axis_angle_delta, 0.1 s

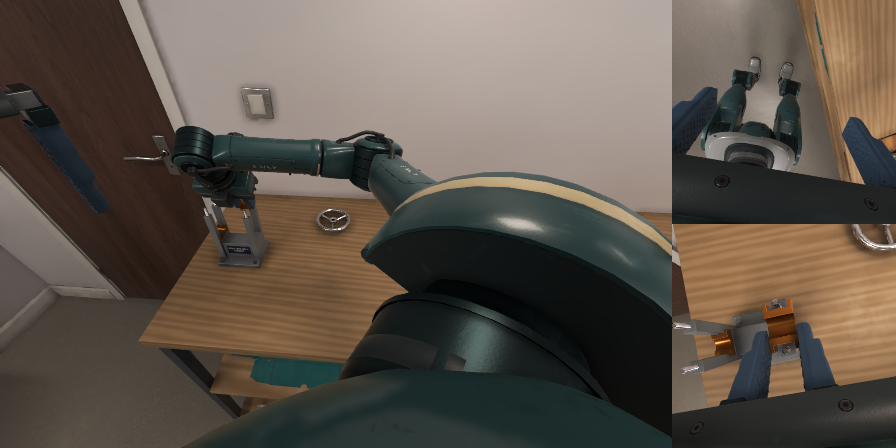R 545 -340 204, 25 -42 -87, -86 -52 0, 24. L 351 -32 445, 0 0 -100, 0 -100 0, 110. Base. Head -54 41. Camera 79 -68 571, 44 -61 -66, -81 -58 0

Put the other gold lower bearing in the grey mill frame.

right position: 0.0 0.0 -0.8; rotation: 0.61 -0.74 -0.28 0.2; gripper: 0.9
left position: 0.0 0.0 0.0
base: 0.0 0.0 0.0
